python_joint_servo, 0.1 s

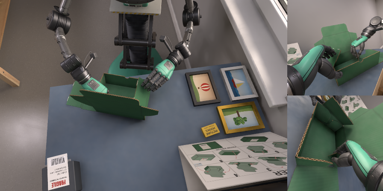R joints 47 32 -36 93 61 -63 -33, 585 -96 854, 23 4 -97, 45 88 14, 0, tips 15 42 124, 20 54 126, 3 53 125, -13 51 119, -28 50 109. L joints 1 20 -4 122 65 -35 -19, 505 97 914, 45 -64 -63, -70 19 -69, 68, tips 15 -5 124, 21 -89 125, 4 -88 125, -13 -88 121, -28 -89 109. Torso joints 225. Base. Camera 881 112 1626, -40 -3 -92, -8 100 0
right.servo_j([0.816, 0.563, -0.634, 1.629, 1.069, -1.096, -0.579])
right.gripper.move(0.000)
right.move_thumb(0.015, 0.042, 0.124)
right.move_index(0.020, 0.054, 0.126)
right.move_middle(0.003, 0.053, 0.125)
right.move_ring(-0.013, 0.051, 0.119)
right.move_little(-0.028, 0.050, 0.109)
left.servo_j([0.019, 0.356, -0.067, 2.128, 1.134, -0.615, -0.332])
left.gripper.move(0.068)
left.move_thumb(0.015, -0.005, 0.124)
left.move_index(0.021, -0.089, 0.125)
left.move_middle(0.004, -0.088, 0.125)
left.move_ring(-0.013, -0.088, 0.121)
left.move_little(-0.028, -0.089, 0.109)
torso.move(0.225)
base.move(0.000, 0.000, 0.000)

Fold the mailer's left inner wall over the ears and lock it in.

right.servo_j([0.810, 0.557, -0.636, 1.608, 1.079, -1.099, -0.577])
right.move_thumb(0.022, 0.080, 0.102)
right.move_index(0.019, 0.024, 0.110)
right.move_middle(0.004, 0.045, 0.121)
right.move_ring(-0.011, 0.044, 0.114)
right.move_little(-0.027, 0.045, 0.107)
left.servo_j([0.110, 0.426, -0.110, 2.029, 1.310, -0.636, -0.465])
left.gripper.move(0.048)
left.move_thumb(0.015, -0.013, 0.124)
left.move_index(0.021, -0.085, 0.125)
left.move_middle(0.004, -0.087, 0.125)
left.move_ring(-0.013, -0.084, 0.121)
left.move_little(-0.027, -0.086, 0.110)
